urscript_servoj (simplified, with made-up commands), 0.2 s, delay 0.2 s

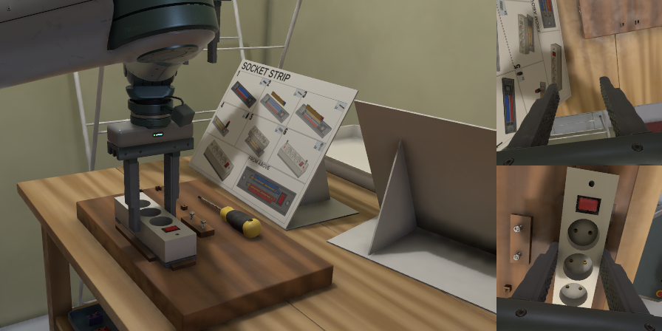R joints 110 31 -114 117 -81 71 -18, 527 -129 73, 0 0 -100, -99 -14 0, 53. L joints 113 21 -97 63 108 -101 -41, 720 163 293, 0 0 -100, -99 -12 0, 56. Torso joints 606. Base. Camera 276 -952 463, 44 84 -32, 89 -45 5
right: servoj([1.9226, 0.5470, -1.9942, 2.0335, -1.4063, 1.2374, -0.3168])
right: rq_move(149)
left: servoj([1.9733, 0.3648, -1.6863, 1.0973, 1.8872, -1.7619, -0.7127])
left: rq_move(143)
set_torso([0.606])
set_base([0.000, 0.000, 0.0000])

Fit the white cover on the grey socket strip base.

right: servoj([1.9151, 0.5473, -1.9968, 2.0313, -1.4139, 1.2334, -0.3180])
right: rq_move(169)
left: servoj([1.9730, 0.3645, -1.6863, 1.0962, 1.8871, -1.7619, -0.7135])
set_base([0.000, 0.000, 0.0002])
